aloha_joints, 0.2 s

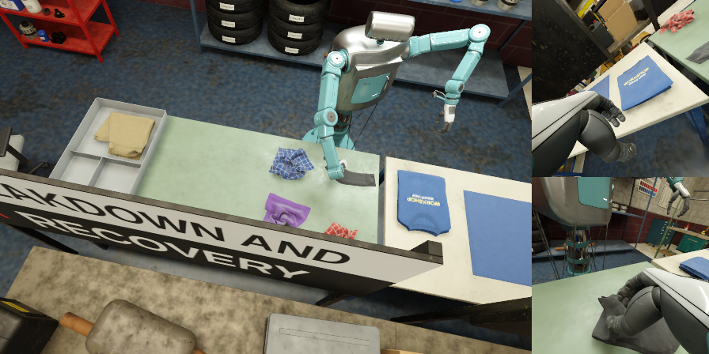R joints 76 31 -109 34 140 -91 -95, 432 -301 35, -47 -6 -88, -12 99 0, 28, tips 15 25 124, 21 67 125, 5 69 125. L joints -35 123 25 125 61 -37 67, 462 279 223, 0 0 -100, -98 19 0, 44, tips 15 -18 124, 21 -76 125, 4 -76 126. Torso joints 355. Base. Camera 1135 -1037 1585, -42 19 -89, 32 95 5
[-0.613, 2.150, 0.443, 2.182, 1.072, -0.642, 1.164, 0.45, 0.015, -0.018, 0.124, 0.021, -0.076, 0.125, 0.004, -0.076, 0.126, 1.318, 0.540, -1.911, 0.598, 2.445, -1.589, -1.655, 0.29, 0.015, 0.025, 0.124, 0.021, 0.067, 0.125, 0.005, 0.069, 0.125, 0.355, 0.000, 0.000, 0.000]

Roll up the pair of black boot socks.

[-0.613, 2.150, 0.443, 2.182, 1.072, -0.642, 1.164, 0.46, 0.015, -0.017, 0.124, 0.021, -0.075, 0.125, 0.004, -0.076, 0.125, 1.318, 0.540, -1.911, 0.598, 2.445, -1.589, -1.655, 0.37, 0.015, 0.023, 0.124, 0.021, 0.070, 0.125, 0.005, 0.075, 0.125, 0.355, 0.000, 0.000, 0.000]
